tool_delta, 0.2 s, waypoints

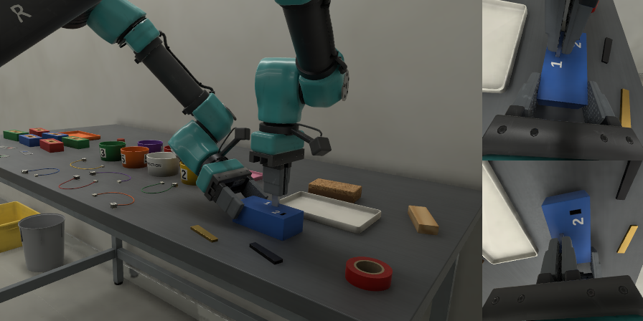R 70 202 684, 0 100 1, -68 1 -73, 4. L 21 246 713, 65 47 -60, -68 0 -73, 60. Camera 278, 1 22 98, 100 -3 0

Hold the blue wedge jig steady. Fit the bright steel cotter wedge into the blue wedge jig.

R500500479500500500496 L500500500500500500490
